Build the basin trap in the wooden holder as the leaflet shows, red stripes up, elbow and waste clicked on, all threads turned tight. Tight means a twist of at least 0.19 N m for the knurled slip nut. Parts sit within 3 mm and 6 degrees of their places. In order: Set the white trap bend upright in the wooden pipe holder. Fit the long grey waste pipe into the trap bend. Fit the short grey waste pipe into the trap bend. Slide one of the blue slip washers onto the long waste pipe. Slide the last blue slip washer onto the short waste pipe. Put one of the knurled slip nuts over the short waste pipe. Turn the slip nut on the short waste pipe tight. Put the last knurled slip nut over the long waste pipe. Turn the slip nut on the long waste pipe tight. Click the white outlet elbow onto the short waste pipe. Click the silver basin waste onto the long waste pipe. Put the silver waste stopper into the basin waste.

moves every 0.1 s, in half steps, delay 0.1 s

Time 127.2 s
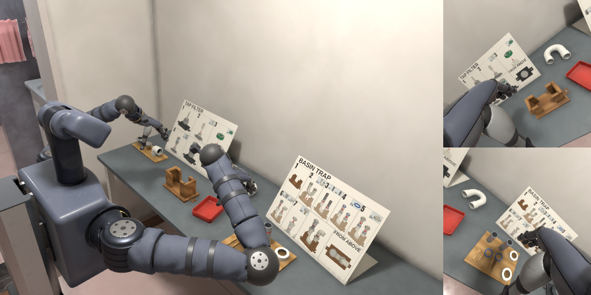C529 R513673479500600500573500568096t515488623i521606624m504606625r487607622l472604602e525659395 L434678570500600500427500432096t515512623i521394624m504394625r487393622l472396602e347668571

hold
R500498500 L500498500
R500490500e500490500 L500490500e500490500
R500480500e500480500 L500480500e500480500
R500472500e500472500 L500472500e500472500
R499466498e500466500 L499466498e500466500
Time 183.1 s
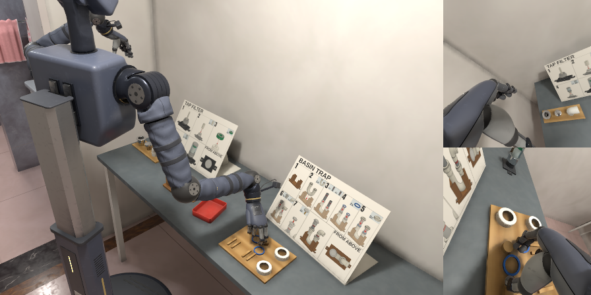C529 R542741504500600503522503402052t512514624i524581625m507581626r490541566l479539560e476669480 L388613652501600500451501413096t515512623i521394624m504394625r487393622l472396602e306603626

Rt505501501i500496500m500495500
Rt503503501i500495500
Rm500495500
Rt503504501i500495500m500495500
Rm500495500
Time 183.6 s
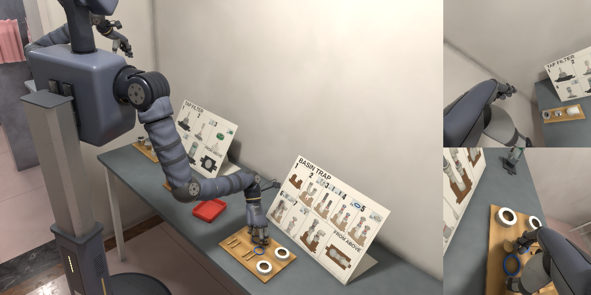C529 R542741504500600504522504402049t512514624i523580625m506577626r490541566l479539560e476670480 L388613652501600500451501413096t515512623i521394624m504394625r487393622l472396602e306603626

R494534499493500500500i501500500m500494500
Rt503499501m500494500
Rm500494500
Rm500494500
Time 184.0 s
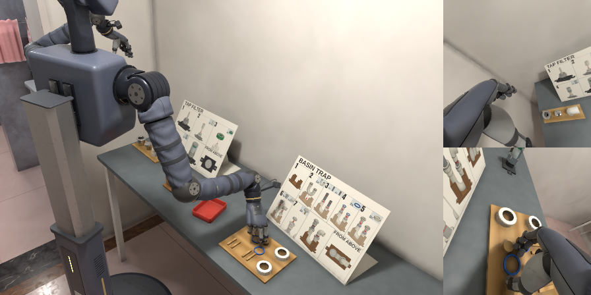C529 R542741504500600503521503402044t512515624i523580625m506569626r490541566l479539560e476670481 L388613652501600500452501413096t515512623i521394624m504394625r487393622l472396602e306603626

Rm500494500
Rm500494500
Rm500494500
Rt503499500m500494499
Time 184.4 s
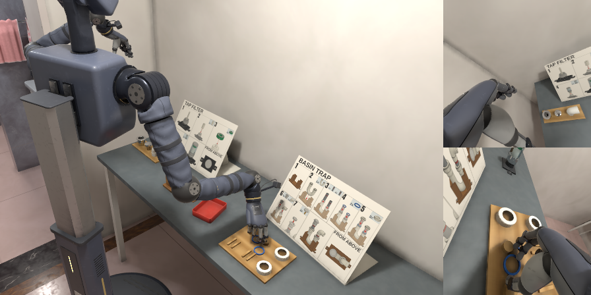C529 R542741504500600503521503402041t512515624i523580625m506562626r490541566l479539560e476670481 L388613652501600500451501413096t515512623i521394624m504394625r487393622l472396602e306603626

Rm500494499
Rm500495500
Rm500496500
Rt503501501
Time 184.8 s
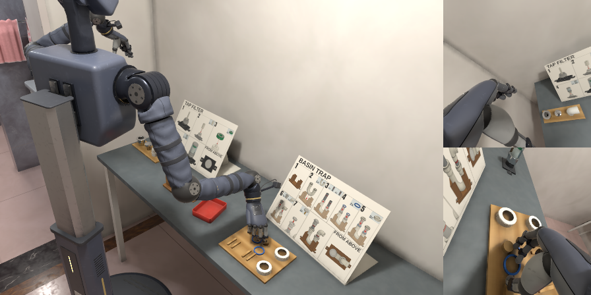C529 R542741504500600503521503402038t512515623i523580625m506555625r490541566l479539560e476670481 L388613652501600500451501413096t515512623i521394624m504394625r487393622l472396602e306603626

Rt503507501i500497500m500499499l500500499
Rt504512500i500494500m499497498r500500497l500500497
Rt504516499i500492499m499495497l501500497
Ri500493500r500500497
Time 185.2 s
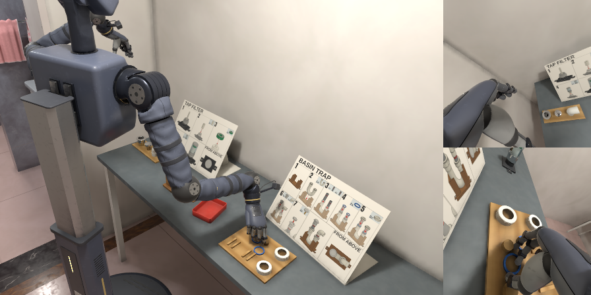C529 R541744504500600502521502402029t515521624i523578625m506552624r490541565l479539559e476670481 L388613652500600500451500413096t515512623i521394624m504394625r487393622l472396602e306603626

Rt500507499i500493500m500496499r500500497l501501497
Rt500499500i501497500m500500501
Rt500499501i500495500m500499502r500500497
Rt500500501r499501498l499501499
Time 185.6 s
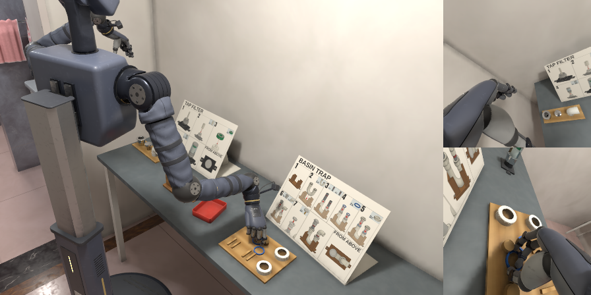C529 R541744504501600500521499402018t516528623i523576625m506547622r490541561l479540555e476670482 L388613652500600500451501413096t515512623i521394624m504394625r487393622l472396602e306603626

Rt500501500i500494500m500498500r499501499
Rt500502500i501493500m500498500r500501500
Rt500503500m500498500r500500501l501500501
hold
Rt500504499i500492499m500498499
hold
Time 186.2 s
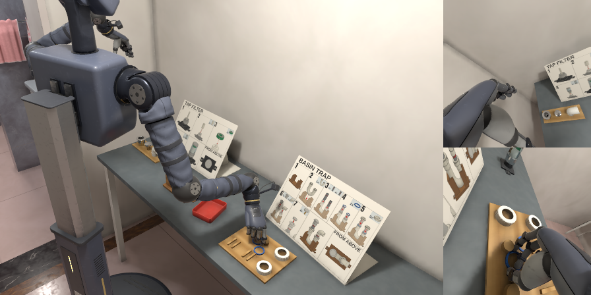C529 R541744503501600499521499402017t516528624i523576626m506544624r490541560l479540555e476670482 L388613652500600500451500413096t515512623i521394624m504394625r487393622l472396602e306603626

hold
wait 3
R496490511501494502500e499496486
R492470519504486502500
R487464530503476500500t500503500m500504501
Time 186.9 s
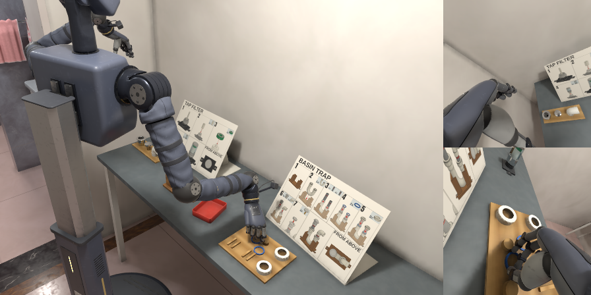C529 R541742505500600500524500403011t516530623i523569625m506543623r490541561l479540555e476670481 L389613652500600500452500413096t515512623i521394624m504394625r487393622l472396602e306603626

R480472543502468499500t500504500i500497500m500503500
R475478547500466500500t499499502i501499501m501506502r500499506l500499505
R484486532501478502500t499501502i501498501
R496496511t499502501i500496500
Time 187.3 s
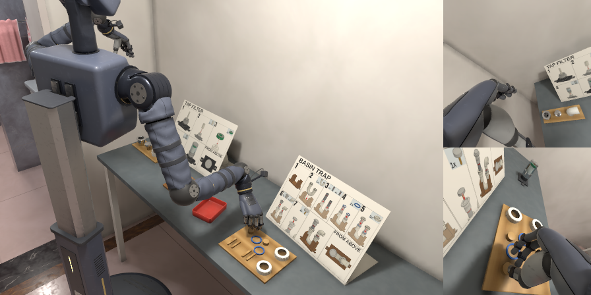C529 R537736514500600501545501411011t515532624i524567625m506548624r490540564l479540558e474669477 L389613652500600500452500413096t515512623i521394624m504394625r487393622l472396602e306603626

Rt500506500i500494500r500500501
Rt500507500i500495500
Ri500495500
Rt500505500i500494500
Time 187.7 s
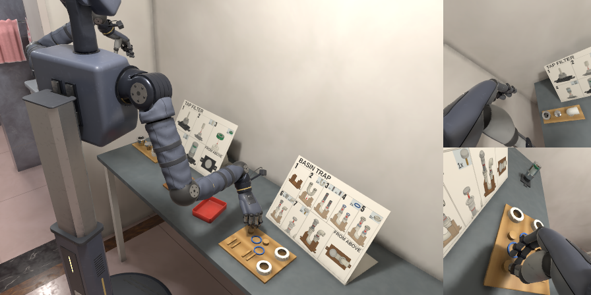C529 R537736514499600501546501411003t515538625i524561626m507550625r490540566l479539560e474669476 L389613652500600500451500413096t515512623i521394624m504394625r487393622l472396602e306603626

Rt500504500i500496500
Rt499495501i500507502m499496496
Rt499478503i500526503m498489482
R500500500t498464501i495538501m498488464
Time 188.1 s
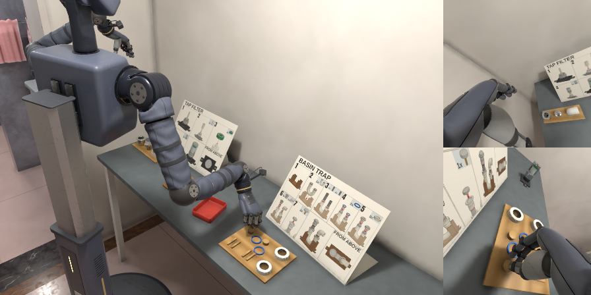C529 R536736514499600501546501411003t515537626i524562627m506548623r490540566l479539560e474669476 L389613652500600500451500413096t515512623i521394624m504394625r487393622l472396602e306603626

Rt501460498i492537497m500496460
Rt501469496i493524495m501503472
Rt501481496i495511496
Rm501502496
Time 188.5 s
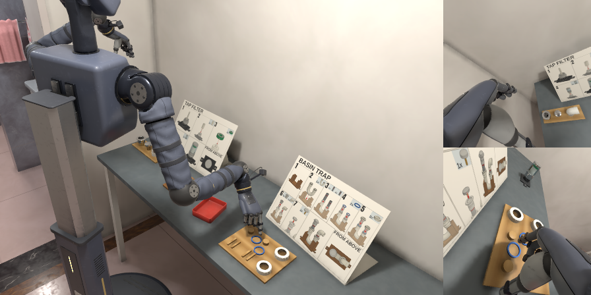C529 R536736514499600501546501411063t515494625i517603625m505541579r490540566l479539560e474669476 L389613652500600500451500413096t515512623i521394624m504394625r487393622l472396602e306603626

Rt500496499i499502499m501502497
hold
hold
R502500496501508494500t500506502i500494501
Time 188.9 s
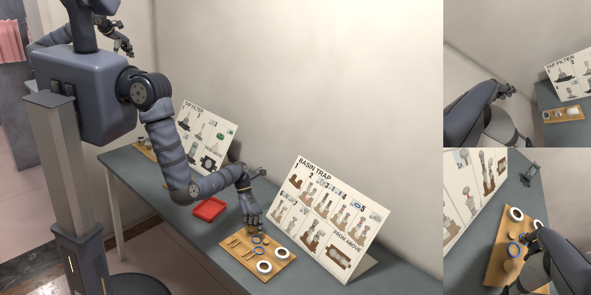C529 R536736514499600501546501411070t515487623i515602625m506543575r490540566l479539560e474669476 L389613652500600500451500413096t515512623i521394624m504394625r487393622l472396602e306603626

R501500492503516490500t500513502i500488501
R502500489503524488500t500513501i500490500
R502502486502528483500t500511500i500495498
R502502486504530482500i500493489
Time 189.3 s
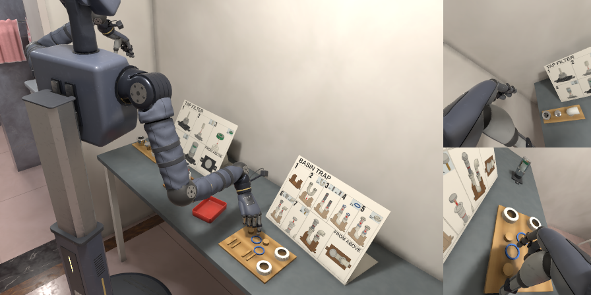C529 R537736512507600503533500406051t515501626i515590626m506543575r490540566l479539560e472670477 L389613652500600500451500413096t515512623i521394624m504394625r487393622l472396602e306603626

R502500486503530480500t500502497i500489482
R503500488501530482500t501506492i501491484
R503502488501530482500t501511484i501498493
R503502488500532483500t501510487i500501500
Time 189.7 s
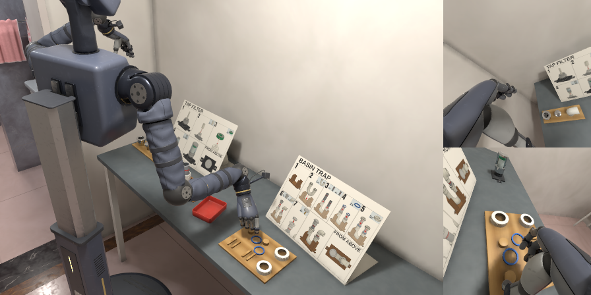C529 R538736509522598501511499401037t516508620i516578608m506543575r490540566l479539560e468672480 L389613652500600500451500413096t515512623i521394624m504394625r487393622l472396602e306603626

R505502486500530483500t499503501i500496499m500500498r500500499l500500499
R503502488498530481500t499497503i500499499m500500499r500500499l500499500e498504517
R503502488498530481500t499500497i500501500r500500501e499504518
R503502488498530481500t499504494i500498499r500500499l501500499e491508532
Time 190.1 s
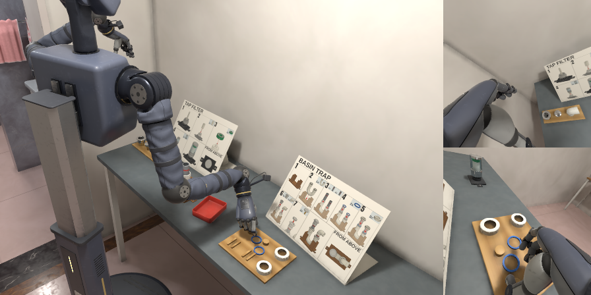C529 R540736506536593493484499401032t516513614i516577608m506543574r490540566l478539560e466674486 L389613652500600500451500413096t515512623i521394624m504394625r487393622l472396602e306603626

R503504488498528484500t500500496i500500499m500500501r500500501l501500500e485510539
R502514493499520488500t500499500i500499499r500500499
R500524497498512494500t501500497i500502500r500500501
R500518497
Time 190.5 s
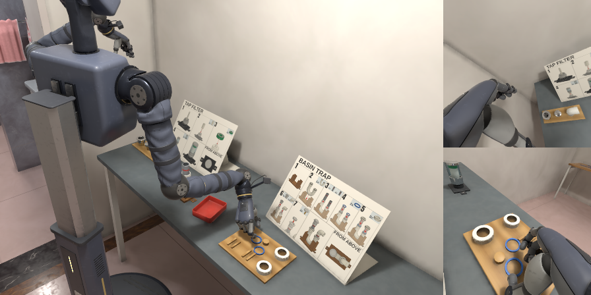C529 R541738504542590486470500405031t516515610i516577607m506543574r490540566l479539559e465675491 L389613652500600500451500413096t515512623i521394624m504394625r487393622l472396602e306603626

hold
R500500500502500499500
hold
R498500501498500501500
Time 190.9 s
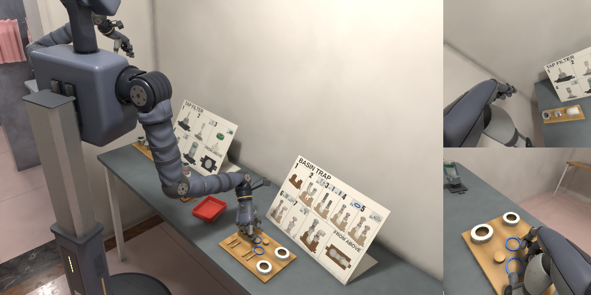C529 R541740504543589486468500405030t516516607i516578607m506543574r490540566l479539560e465675493 L389613652500600500451500413096t515512623i521394624m504394625r487393622l472396602e306603626

R499508498490500503500
R499518498484500505500
R500524500486500505500
R500526500492500503500
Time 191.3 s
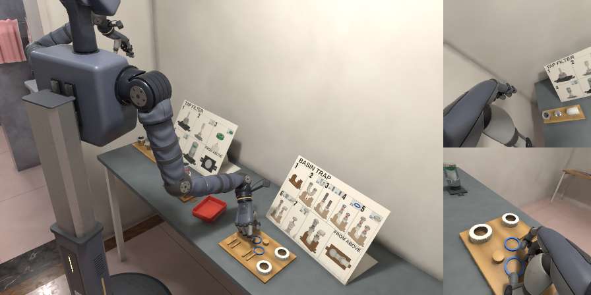C529 R540742503541589479468492405030t516516607i516578607m506543574r490540566l479539560e467675495 L389613652500600500451500413096t515512623i521394624m504394625r487393622l472396602e306603626

R499524498496500501500
R497520500
R498514501
R500510500
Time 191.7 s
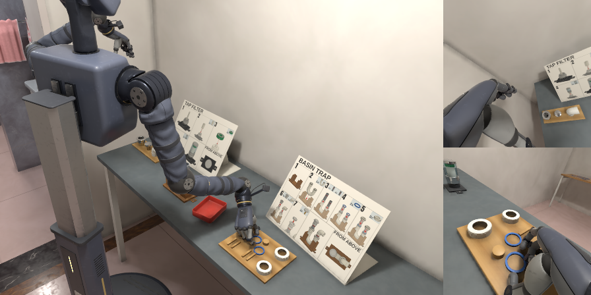C529 R540747503540588476468489406029t516516607i516578607m506543574r490540566l479539560e469675499 L389613652500600500451500413096t515512623i521394624m504394625r487393622l472396602e306603626

Rt499499500
hold
hold
Rt499504500i500496500
Rt499505500
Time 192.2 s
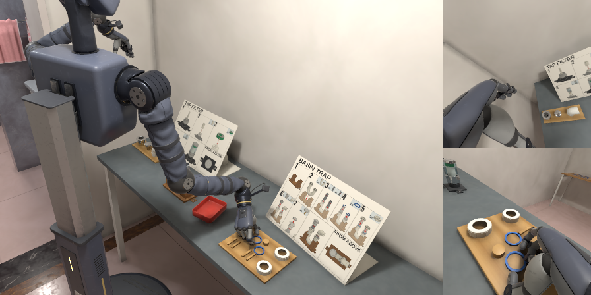C529 R540747503541588477468490406029t517517607i516578607m506543574r490540566l479539560e469675499 L389613652500600500451500413096t515512623i521394624m504394625r487393622l472396602e306603626

Rt500505500i501495500
Ri501495500
Ri500495500
Rt499503500i500495500
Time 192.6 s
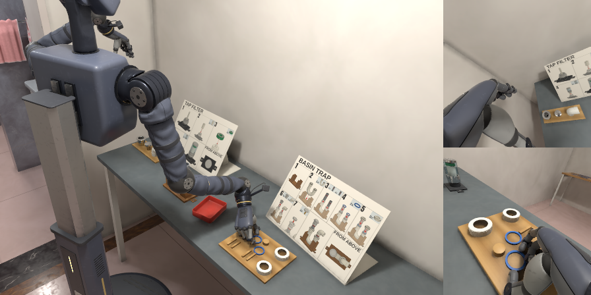C529 R540747504541588477469490406023t518520606i517571607m506543574r490540566l479539560e469675499 L389613652500600500452500413096t515512623i521394624m504394625r487393622l472396602e306603626

Rt499504500i500498500
Rt498501500m500500499r500500499
Rt499503499i501497499m500500497r500500497l500500498
Rl500500497
Rt499504499i501495499m500500497r500500497
Rm500500497r500500497l501500497
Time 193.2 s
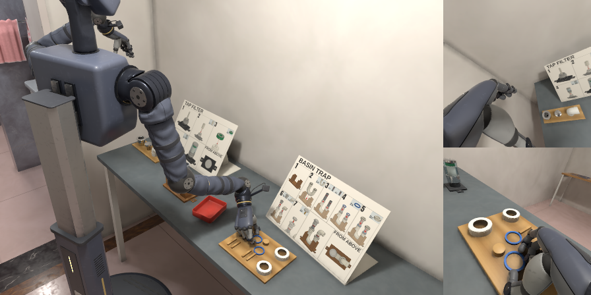C529 R540747504541588477468490406022t518520606i517570608m506544571r490540563l479539557e469675499 L389613652500600500451500413096t515512623i521394624m504394625r487393622l472396602e306603626

hold
Rm500500497r500500497l500501498
hold
R499504496m500500497r500501498l500501499
R496484501498496501500
R492466509498490501500
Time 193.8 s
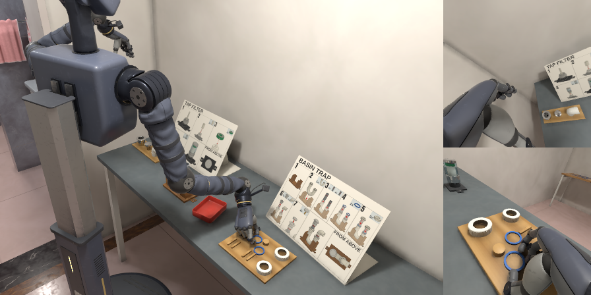C529 R540747504540588477469489406020t518521607i517569608m506544567r490540559l479540554e468675498 L389613652500600500451500413096t515512623i521394624m504394625r487393622l472396602e306603626

R487464525500478500500t499504499i500496499m500501499r499501499l500501499
R477472540501468502500t500504499i500496499m500501498r499501498l500501498
R478482534501470502500t500504501i500496501m500500509r500499507l500499506
R489492518t501503501
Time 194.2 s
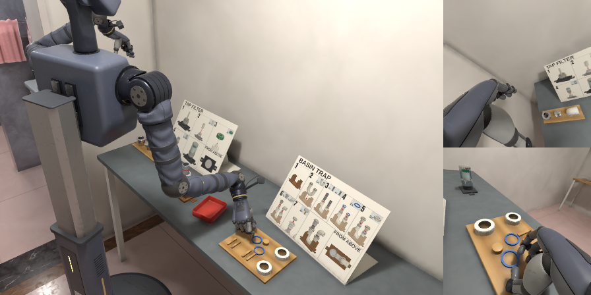C529 R537741509543589483483489402013t517526605i518563606m506544565r490541558l478541553e463676494 L389613652500600500451500413096t515512623i521394624m504394625r487393622l472396602e306603626

R498500504t500503501i500497501
Rt500504500i500496500
Rt500504500i500495500
R500500500t500504500i500495500
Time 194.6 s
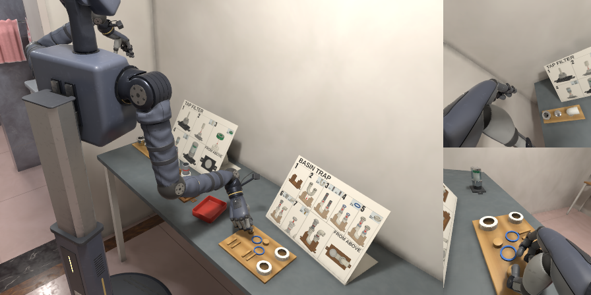C529 R536740511543589486490489401006t517530606i518559608m507544574r490540566l478539559e461676492 L389613652500600500451500413096t515512623i521394624m504394625r487393622l472396602e306603626

R498498501t500504500i500495500
Rt500503500i500495500
R500500500t500503500i500496500
R503500498t500497500i499508500
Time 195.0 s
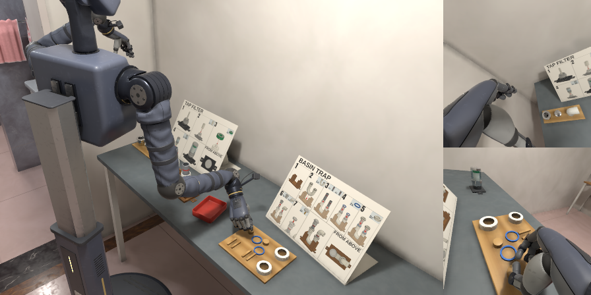C529 R536739511544589486490490401000t517535606i519554608m507544574r490540566l478539560e461676492 L389613652500600500451500413096t515512623i521394624m504394625r487393622l472396602e306603626

R514496485503506500500t500488501i498518499
R523492470506516498500t499481502i497524500
R523490470508522497500t498485502i498517500
R516490475508526497500t498491500
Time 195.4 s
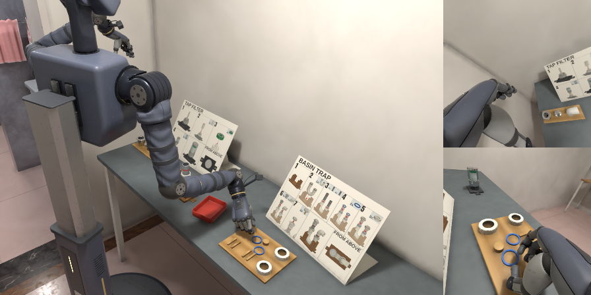C529 R538739508543589486484492402017t517525608i517569608m507544575r490540566l478539560e463676492 L389613652500600500451500413096t515512623i521394624m504394625r487393622l472396602e306603626

R510490480509528498500t499497499
R505494486509526498500
R501508492506518498500t501500499
R501522494503510498500
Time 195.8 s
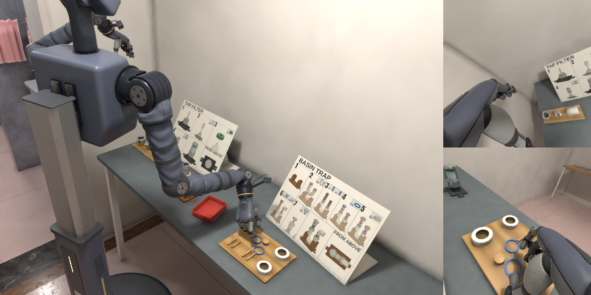C529 R541737504542589483465499406030t515516607i516578608m507544575r490540566l478539560e465675495 L389613652500600500451500413096t515512623i521394624m504394625r487393622l472396602e306603626

R500518497
R500506500
hold
hold
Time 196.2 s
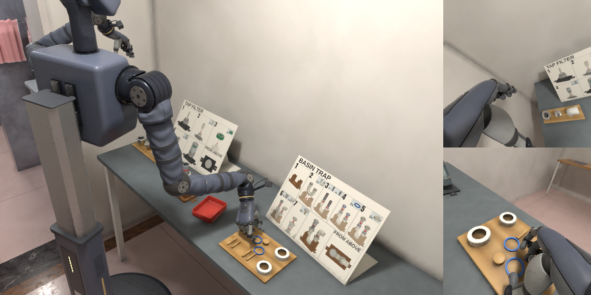C529 R541740503542589482461500408030t516516607i516578608m507544575r490540566l478539560e466675496 L389613652500600500451500413096t515512623i521394624m504394625r487393622l472396602e306603626

R500508500
R500518500
R500524500
R500524500
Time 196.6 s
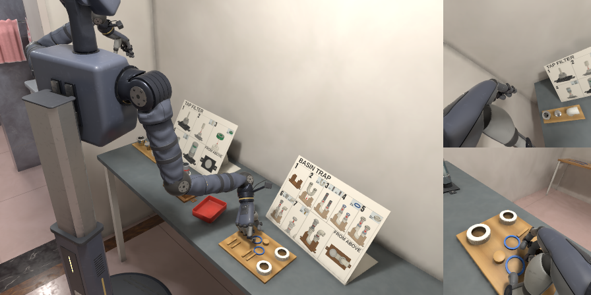C529 R541743503542589482461500408030t516516607i516578608m507544575r490540566l478539560e466675497 L389613652500600500451500413096t515512623i521394624m504394625r487393622l472396602e306603626

R500522500
R500520500
R500516500
R499510498
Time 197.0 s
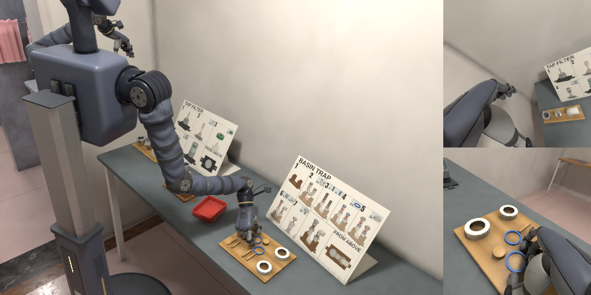C529 R541747503542589482461500408030t516516607i516578608m507544575r490540566l478539560e467675499 L389613652500600500451500413096t515512623i521394624m504394625r487393622l472396602e306603626

R500504500
hold
Rt499499500
hold
Rt500504500i500496500
Rt500505500i500495500
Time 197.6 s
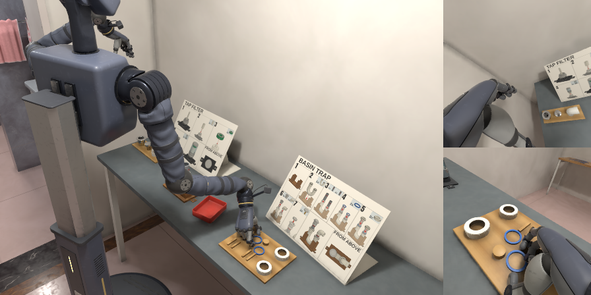C529 R541748503542589482461500408030t516516607i516578607m507544575r490540566l478539560e467675499 L389613652500600500451500413096t515512623i521394624m504394625r487393622l472396602e306603626

hold
Rt500504499i501495500
Rt500503500i501495501
Rt499500500i500500501
Ri500499500m500500499r500500499
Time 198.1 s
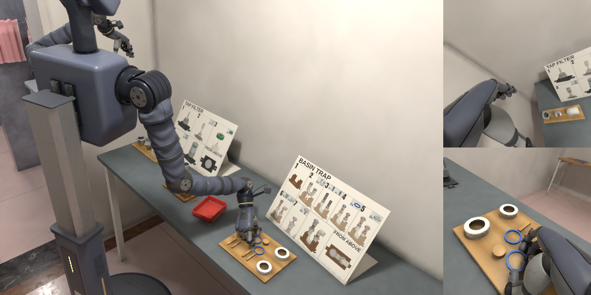C529 R541748503542589482461500408023t517521606i517573608m507544575r490540566l478539560e467675499 L389613652500600500451500413096t515512623i521394624m504394625r487393622l472396602e306603626

Rt500502499i500497498m500500497r500500497l501500497
hold
Rt500504499i500495499m500500497r500500497
Rm500500497r500500497l500500498
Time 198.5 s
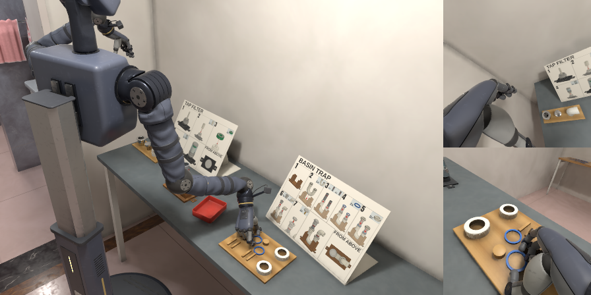C529 R541748503542589483461500408022t517521606i517572607m507544572r490540563l479539557e467675499 L389613652500600500451500413096t515512623i521394624m504394625r487393622l472396602e306603626

Rm500500497r500500497l500500498
Rm500500497l500500498
R500500500498498501500m500500497r500501498l500501498
R496482505498494501500
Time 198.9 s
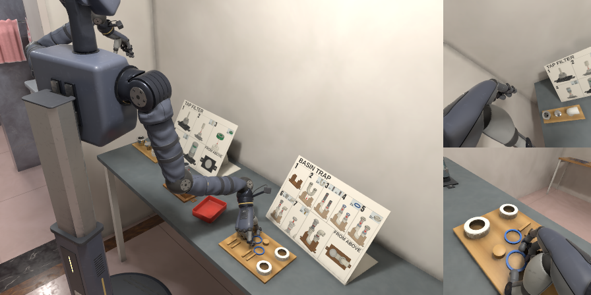C529 R541748503542589483461500408022t517521606i517572607m507544568r490540560l479539555e467675499 L389613652500600500451500413096t515512623i521394624m504394625r487393622l472396602e306603626

R493462510500488500500m500500498e479504473
R487464522500478500500t500502499i500497499r499501499e473504468
R480478533500468500500e470502470
R476484538500464500500m500500501r500501500
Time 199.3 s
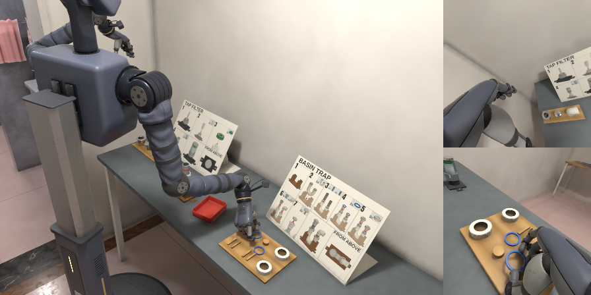C529 R539742507544589488473500404022t517521606i517572608m507544566r490541559l478540554e462676493 L389613652500600500451500413096t515512623i521394624m504394625r487393622l472396602e306603626

R479484539500464500500
R481484537500462500500t500501500m500500502r500500501l501500501
R479486536502462499500
R477484535502464499500
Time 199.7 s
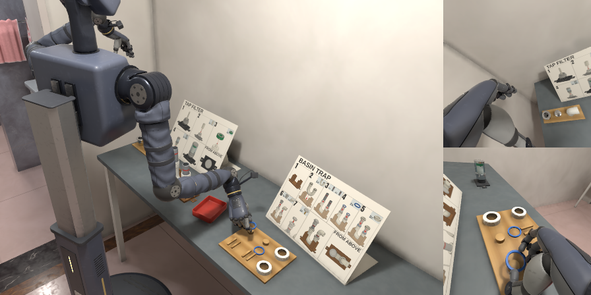C529 R535738515545589499498500400022t517521606i517572608m507544567r490541559l479540554e458676488 L389613652500600500451500413096t515512623i521394624m504394625r487393622l472396602e306603626

R477482535500464500500
R478484534500464500500e491492462
R478484534502462499500
R475482534500462500500
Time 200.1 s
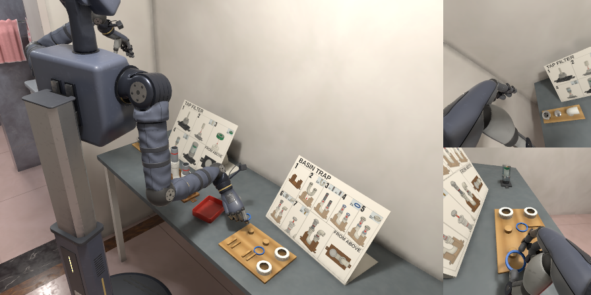C529 R529735523544589511525500403022t517521607i517572608m507544568r490541560l479540554e454675481 L389613652500600500451500413096t515512623i521394624m504394625r487393622l472396602e306603626

R474482532500464500500
R476482531502464499500
R474482532502464499500
R474482535500462500500e511486464
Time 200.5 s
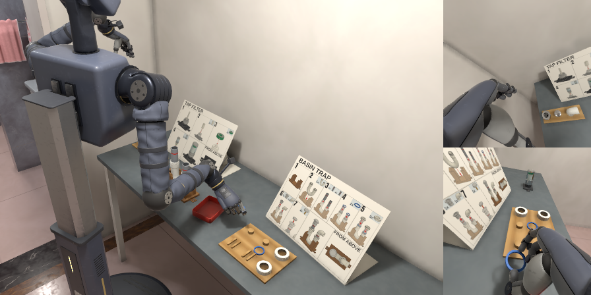C529 R524731531539589523551500414022t517521607i517572608m507544568r490541560l479540554e453672473 L389613652500600500451500413096t515512623i521394624m504394625r487393622l472396602e306603626

R474480532500462500500e515484464
R473480531500464500500e512484466
R471480532500464500500e513484470
R471480532502462499500e517482470
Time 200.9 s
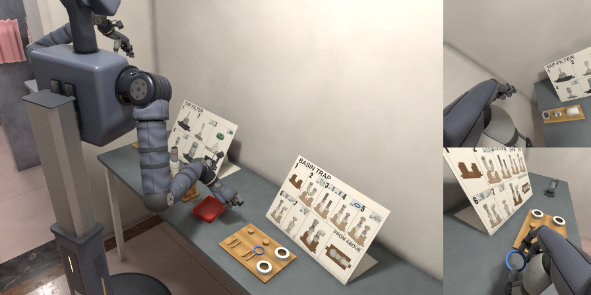C529 R517727538532589533573500431022t517521607i517572608m507544568r490541560l479540554e455669466 L389613652500600500451500413096t515512623i521394624m504394625r487393622l472396602e306603626

R471480532503462500500
R471480532501464502500
R471478532500464500500
R469480531500464500500
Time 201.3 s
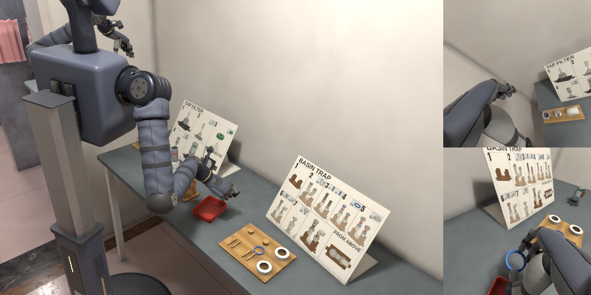C529 R511722546521589541589500454022t517521607i517572608m507544568r490541560l479540554e459666460 L389613652500600500451500413096t515512623i521394624m504394625r487393622l472396602e306603626

R469478531502462499500e533480480
R467476533503462500500e538480481
R466478531501464502500e538482487
R466478531500464500500
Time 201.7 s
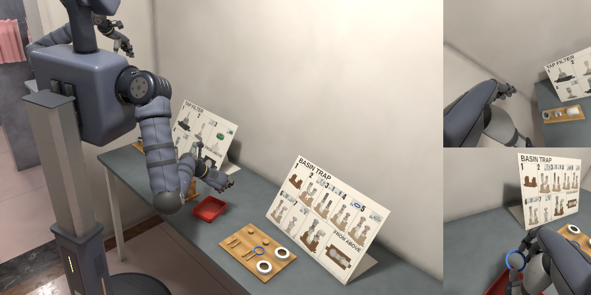C529 R503717553509588546598500481022t517521607i517572608m507544568r490541560l479540554e465662456 L389613652500600500451500413096t515512623i521394624m504394625r487393622l472396602e306603626

R465476534500462500500
R463476533501462502500
R463476533501464502500
R461474535502464499500e545484506
